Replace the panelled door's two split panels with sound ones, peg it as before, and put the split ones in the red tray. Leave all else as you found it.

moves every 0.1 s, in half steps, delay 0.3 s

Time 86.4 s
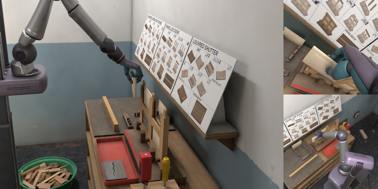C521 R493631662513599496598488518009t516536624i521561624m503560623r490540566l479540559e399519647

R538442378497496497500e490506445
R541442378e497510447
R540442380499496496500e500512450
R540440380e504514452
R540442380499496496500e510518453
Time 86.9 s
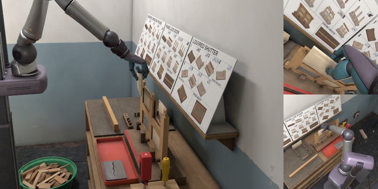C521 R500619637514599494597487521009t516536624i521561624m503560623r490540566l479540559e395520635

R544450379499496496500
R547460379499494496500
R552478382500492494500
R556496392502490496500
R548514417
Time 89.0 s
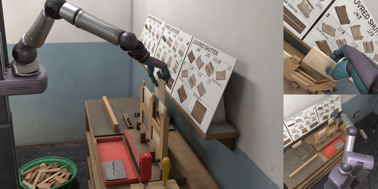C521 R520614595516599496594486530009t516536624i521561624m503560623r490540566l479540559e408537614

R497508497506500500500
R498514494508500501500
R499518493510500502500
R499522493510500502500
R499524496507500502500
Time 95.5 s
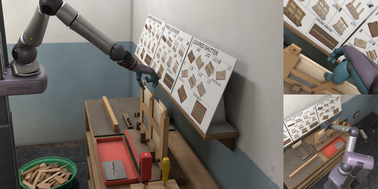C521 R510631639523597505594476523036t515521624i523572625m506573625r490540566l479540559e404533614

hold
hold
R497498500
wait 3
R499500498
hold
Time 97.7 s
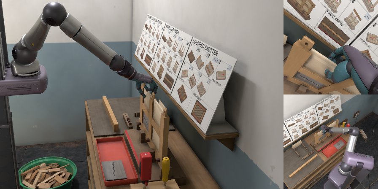C521 R510644641523597506594476523022t515530623i523567625m506567624r490540565l479539559e409544605

hold
hold
Rt500505501i499497500m498496501
Rt501511498i499493498m498493497
Rt501512498i499493498m499493497
Rt502513497i499493498m500493497
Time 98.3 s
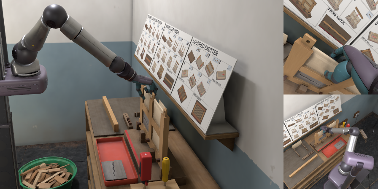C521 R510645641523597506594476522026t515527624i523568626m505567626r490540566l478539560e409545605

Rt501511498i499493498m500493497
Rt501512497
Rt500515496
Rt500515495
Ri500493498
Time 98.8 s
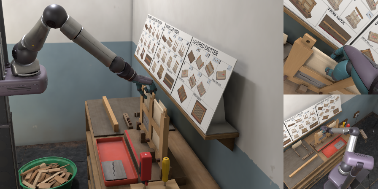C521 R510645641523597506594476523010t516537624i522562624m504562623r490540566l478539560e409544605

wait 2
R498486501
R498472501498500501500
R498448501498498501500
R498430501498498504500
R498410501498496504500
R498394501498496504500e472420603
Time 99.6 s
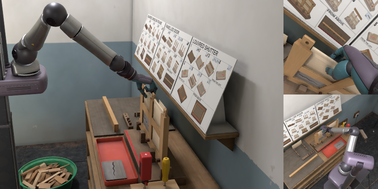C521 R510641641523597505595477523010t516537624i522562624m504562623r490540566l478539560e408541608

R498384501498496504500e467426607
R497382503498496504500e465436601
R492384509497498505500e462448588
R483394517497498505500e458456575
R467436544498500507500e459462566
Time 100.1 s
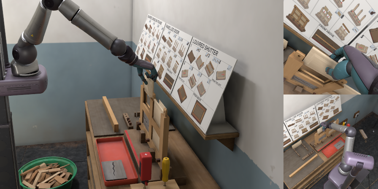C521 R510619641519598505595480526010t516537624i522562624m504562623r490540566l478539560e402526627

R450484571498502507500
R444534592498504507500
R447564598497504505500
R452580598497504505500
R454586597497504505500
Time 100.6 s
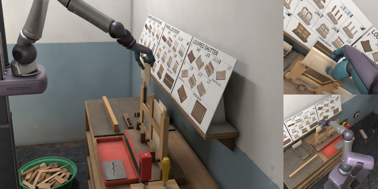C521 R503610651515599503595485526010t516537624i522561624m504562623r490540566l478539560e394518641

R457588597497504505500
R461590599
R468592598497502503500
R477596596
R487598595
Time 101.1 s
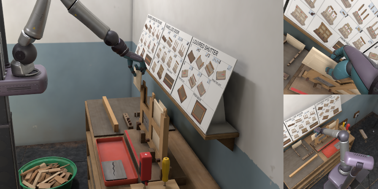C521 R494628671511599501597489523010t516537624i522561624m504562623r490540566l478539560e399519651

R494600592499502498500
R501600591500502497500
R508602590502500496500
R513602589503498495500
R516604586503498495500e576592540
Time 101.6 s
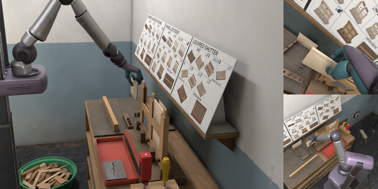C521 R492649691511599499597490522010t516537624i522561624m504562623r490540566l478539560e412529663

R517606582502498493500e571598540
R516608581503496495500
R517608572503496495500
R518602564505494493500
R515584548503494495500
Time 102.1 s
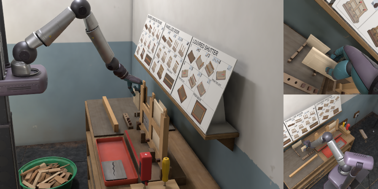C521 R495671709514599501596486523010t516537624i522561624m504562623r490540566l478539560e427548673

R510564533505494496500
R506536519
R502516506
hold
hold
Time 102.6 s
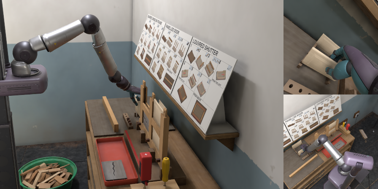C521 R498689720516599504595483527010t516537624i522561624m504562623r490540566l478539560e435565677

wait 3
R500496497
hold
hold
R500500497500502500500
R500500497501504502500
R500502497501506504500
R500502497501506504500
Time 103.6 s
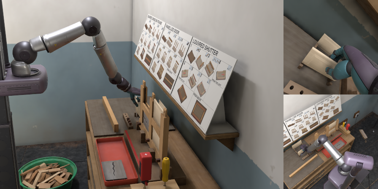C521 R499689720517598504595483527010t516537624i522561624m504562623r490540566l478539560e435566677

R500508497
R499512498501502502500
R499516498
R500514497
R500510497
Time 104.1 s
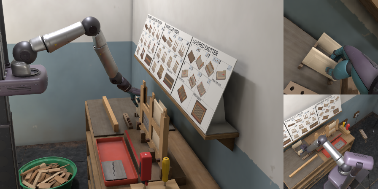C521 R499690720515599504596485523010t516537624i522561624m504562623r490540566l478539560e435567678

hold
hold
hold
R497508497
R497518497
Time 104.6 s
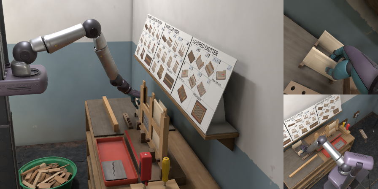C521 R499693720514599505596485523010t516537624i522561624m504562623r490540566l478539560e436569678

R497524497
R499524498
R499516498
hold
hold
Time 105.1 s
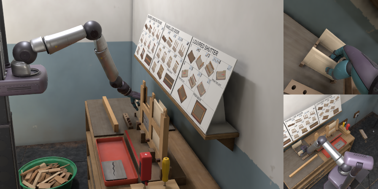C521 R499697720514599505596485523010t516537624i522561624m504562623r490540566l478539560e437572678

hold
Rt500507498i500496499m500497499
Rt500499500i500499500m500499500
Rt500498500i500502500m500502500
Rt500496500i500504500m500504500
Rt500486500i500512501m500512501
Rt500484500i500513501m501513502
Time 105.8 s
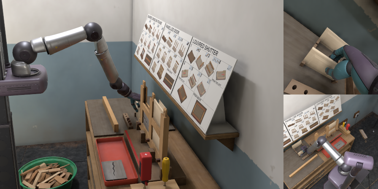C521 R499698720515599505596485523013t516535624i523562624m504562623r490540566l478539560e437573678

Rt499488500i501507500m502507501
Ri501502500m502502501
Ri501500500
hold
hold
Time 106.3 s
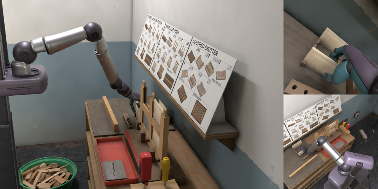C521 R499698720515599505596485523041t515519624i523574625m506575625r490540566l478539560e437573678

R499498498
R499486498
R499466498
R495436494m500501500
R490408485
R479394466502498499500e469402463
R465388440e467396433
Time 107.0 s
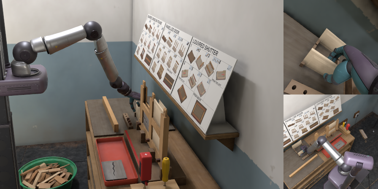C521 R499692720515599505596485523042t515518624i524575625m506575625r490540566l478539560e436569678

R456396417
R453406398501498502500
R455422386498500504500
R459434375497502505500
R462444369495504507500
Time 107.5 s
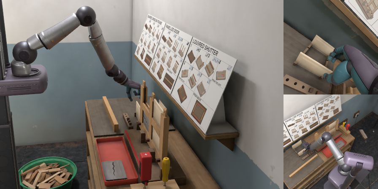C521 R492670706515599506596484524042t515518624i524575625m506576625r490540566l478539560e429548665

R467448365496504508500
R476452363496504508500
R486456360498502507500
R497462358498502507500
R512470356498500507500
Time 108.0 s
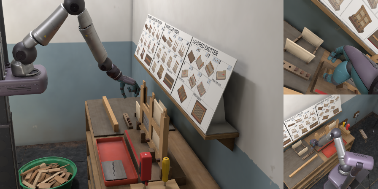C521 R485660681511599503597488522042t515518624i524575625m506576625r490540566l478539560e418534647

R533476362498500507500
R556482371
R581488392500498503500
R603492418
R604498446
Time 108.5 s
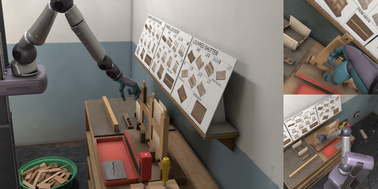C521 R489654653507600501597493522042t515518624i524575625m506576625r490540566l478539560e411532626

R588500467
R560500484
hold
R510498499
hold
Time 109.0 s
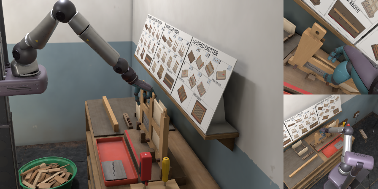C521 R509653641506600502597494523042t515518624i524575625m506576625r490540566l478539560e417542619

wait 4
R497498503
hold
hold
hold
R498510501t500504500i500497500m500496500
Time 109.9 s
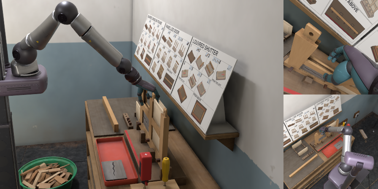C521 R510653641506600502597494523042t515518624i524575625m506576625r490540566l478539560e418542620

R497522500t500505500i500498500m500498500
R497536500t500503500i500497500m500497500
R497540500t500505499i500498500m500497499l501500499
R497540500t500499500i500501500m500499500l501500500
R497532500t500505499i500498499m500498499r500500499l500500499
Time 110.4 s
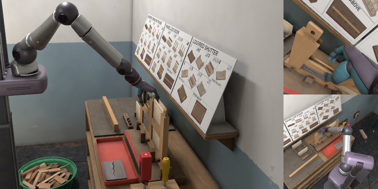C521 R510657641506600502597494523035t515522624i524572625m506573625r490540566l478539560e419544619

R497522500t500499500i500500501m500500501r499500500l500500501
Ri500500501
R498502501t500497501r500500501
hold
hold
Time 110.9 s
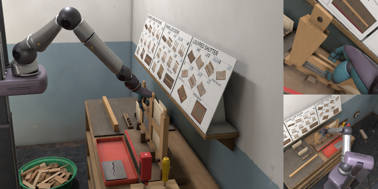C521 R510663641506600502597494523033t515524624i524572626m506571626r490540566l479539560e421548618

hold
Rt500507501i498497501m498496501
Rt501513499i498493499m498493498
Rt501514498i499493499m498493498
Rt502515496i500492498m500493497
Rt502515496i500493498m500493497
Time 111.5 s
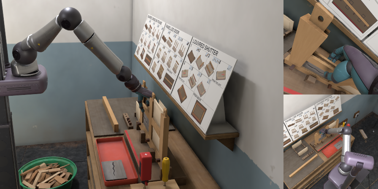C521 R510663641506600502597494523022t515530625i522567626m504567625r490540566l479539560e421548618

Rt501514496i500493498
Rt500515496i499493498m500493497
Rt499515496
hold
hold
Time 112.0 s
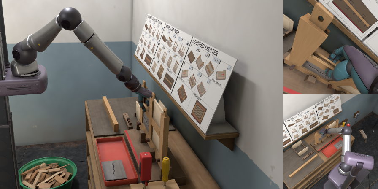C521 R510663641506600502597494523019t515531625i523566625m504566625r490540566l479539560e421549618

R497486500
R497470500498500501500
R498448501
R498430501498500504500
R498410501500500506500
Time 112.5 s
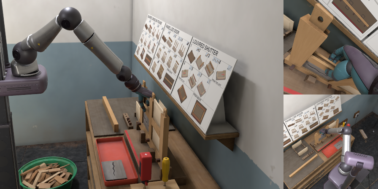C521 R510661641506600501597494523019t515532625i522566625m503566625r490540566l479539560e421547618

R500394500500500506500
R500386500500500506500
R500382500498500507500e460444542
R498382501e461448541
R494388505498500504500
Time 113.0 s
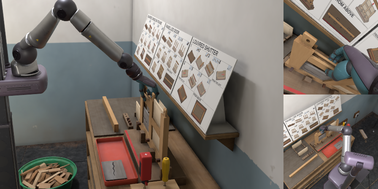C521 R510641641502600501597497523019t515532625i522566625m503566624r490540566l479539560e414537624

R469416519500500503500
R439454536
R415504551498500504500
R404542560
R400566564497500503500
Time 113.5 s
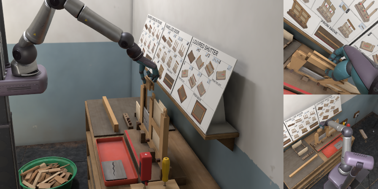C521 R505624644500600500597500523019t515532625i522566625m503566624r490540566l479539560e405526631

R400574564497500503500
R401576566497500503500
R404580566498500504500
R407584566
R412586567
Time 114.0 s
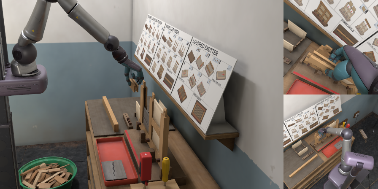C521 R485637657498600498597503522019t515532625i522566625m503566624r490540566l479539560e399521639

R415590567
R421594567
R424598568
R429600568
R432602568503502500500
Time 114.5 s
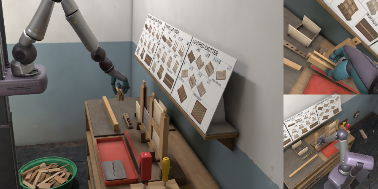C521 R469654670497600498597504522019t515532625i522566625m503566624r490540566l479539560e405523650

R435604568
R436606567503502497500e580590558
R438608566503500497500e579602562
R441612560e574616563
R447614555502498496500
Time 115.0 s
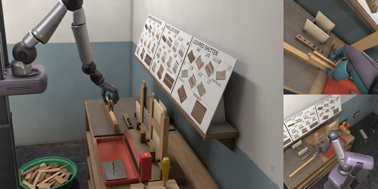C521 R455676685497600499598503522019t515532625i522566625m503566624r490540566l479539560e420537663

R455614549
R461608541
R474588525
R485568510
R494546502
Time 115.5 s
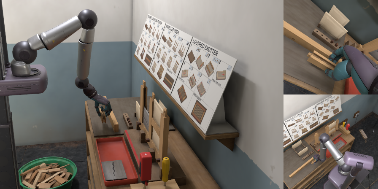C521 R445699697499600500597501522019t515532625i522566625m503566624r490540566l479539560e434562676

R499532498
R499518498
hold
hold
hold
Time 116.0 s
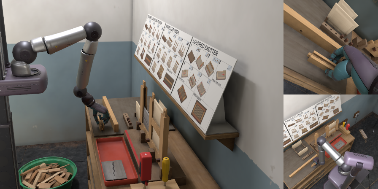C521 R443710698499600500597501522019t515532625i522566625m503566624r490540566l479539560e437573680

Rt500508498i500497499m500497499
Rt499500500i500500501m500499500
Rt500498500i500502500m500502500
Rt500496500i500504500m500504500
Rt500490499i500508499m500509500
R499498498i501506500m502507501
Rt501495500i501502500m502501501
Rt501499500m502498500
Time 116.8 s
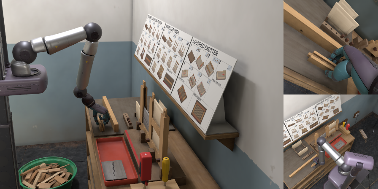C521 R443710698499600500597501522026t514528625i522569625m503569624r490540566l479539560e437574680

Rm501498500
hold
R499488498
R499468498
R504442492500500497500
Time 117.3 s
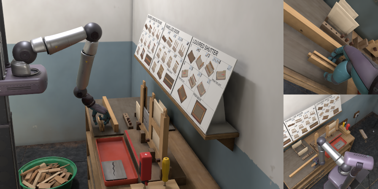C521 R443710698499600500597501522036t515521624i523573625m506572625r490540566l479539560e437573680

R512418480500498494500
R526406460502498493500
R540402439501498492500
R553408423502500490500
R562416416502500487500
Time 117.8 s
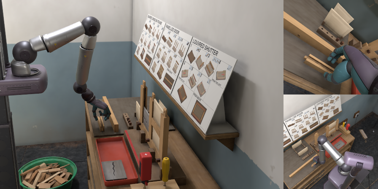C521 R445699696501600500597499523036t515521624i523573625m506572625r490540566l479539560e434562676

R570426412504500486500e476438397
R574432408504500486500e474448396
R579436407505500488500
R581438407505500488500
R584440410505500488500
